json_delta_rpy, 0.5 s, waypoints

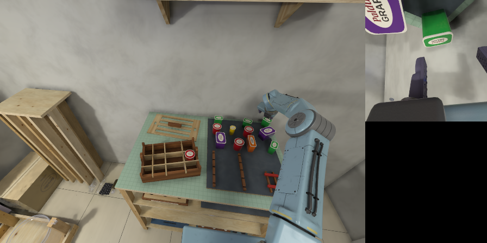R 793 -233 122, 35 -35 -87, 72 70 1, 64. Camera 23 196 739, 73 10 -68, 13 -99 0

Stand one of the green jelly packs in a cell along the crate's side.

{"arm": {"position": {"x": 20.5, "y": -26.5, "z": 0.2}, "rotation": {"roll": -1.7, "pitch": -1.5, "yaw": 1.3}}}
